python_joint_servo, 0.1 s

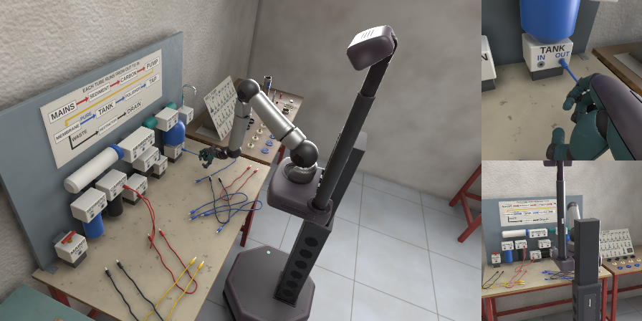R joints 14 63 -4 111 -6 -45 43, 567 -115 84, 40 29 -87, 73 -67 11, 15, tips 17 25 106, 17 69 107, 6 43 74, -10 40 66, -21 39 60. Torso joints 777. Base. Camera 40 1081 1161, 20 -76 -62, -92 -36 14
arm.servo_j([0.249, 1.095, -0.069, 1.939, -0.111, -0.788, 0.755])
arm.gripper.move(0.015)
arm.move_thumb(0.017, 0.025, 0.106)
arm.move_index(0.017, 0.069, 0.107)
arm.move_middle(0.006, 0.043, 0.074)
arm.move_ring(-0.010, 0.040, 0.066)
arm.move_little(-0.021, 0.039, 0.060)
torso.move(0.777)
base.move(0.000, 0.000, 0.000)

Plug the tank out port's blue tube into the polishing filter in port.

arm.servo_j([0.410, 1.112, -0.013, 1.921, -0.645, -0.744, 0.840])
arm.gripper.move(0.016)
